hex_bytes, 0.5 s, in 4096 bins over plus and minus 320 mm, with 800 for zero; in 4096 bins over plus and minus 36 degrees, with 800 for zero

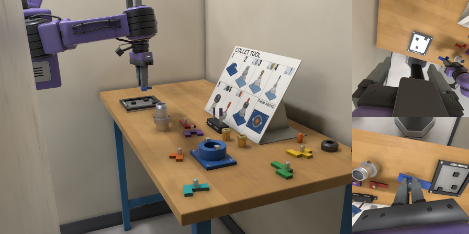R -144 321 1402, 0 100 -1, -64 1 77, 12. L -189 60 1683, 0 100 0, 45 0 -89, 94. Base. Camera 1333, -1 32 95, 100 4 0

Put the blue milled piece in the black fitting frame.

74CABE8EF800806673FFF8007FE801800800800000800800800
